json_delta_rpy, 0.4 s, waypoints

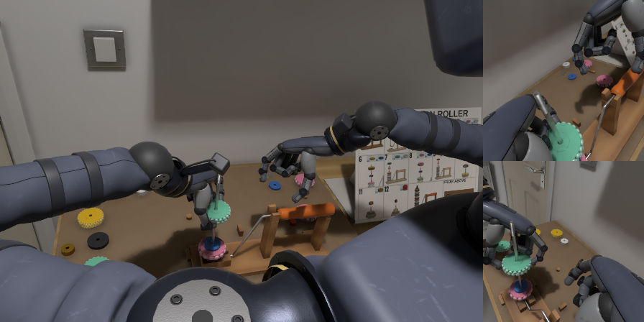R 442 -41 212, -23 39 -89, 87 50 0, 45, tips 15 6 121, 15 88 122, 6 44 74, -10 40 66, -21 39 59. L 439 87 168, -19 -35 -92, -86 50 -1, 35, tips 17 -13 112, 15 -80 112, 6 -45 62, -10 -43 56, -22 -42 51. Base. Camera -45 266 670, 74 -33 -58, -33 -94 11

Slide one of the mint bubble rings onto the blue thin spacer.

{"right": {"position": {"x": 0.0, "y": -1.0, "z": -0.2}, "grip": 0.46, "thumb": {"thumb_x": 0.0, "thumb_y": 0.7, "thumb_z": -0.1}, "index": {"index_x": 0.1, "index_y": -0.2, "index_z": 0.0}, "middle": {"middle_x": 0.0, "middle_y": 0.1, "middle_z": -0.6}, "ring": {"ring_x": 0.0, "ring_y": 0.9, "ring_z": -0.6}, "little": {"little_x": 0.6, "little_y": -0.1, "little_z": -1.4}}, "left": {"position": {"x": 0.0, "y": 0.0, "z": -70.0}, "rotation": {"roll": 0.0, "pitch": -0.1, "yaw": 0.1}, "grip": 0.21, "thumb": {"thumb_x": 0.0, "thumb_y": -9.0, "thumb_z": -1.0}, "index": {"index_x": 1.0, "index_y": 9.2, "index_z": -1.2}, "middle": {"middle_x": 0.0, "middle_y": -0.1, "middle_z": 0.0}, "ring": {"ring_x": -0.1, "ring_y": -0.2, "ring_z": -0.1}, "little": {"little_x": 0.6, "little_y": 0.8, "little_z": 0.6}}, "base": {"forward": 0.1, "left": 0.0, "turn_left": 0.0}}
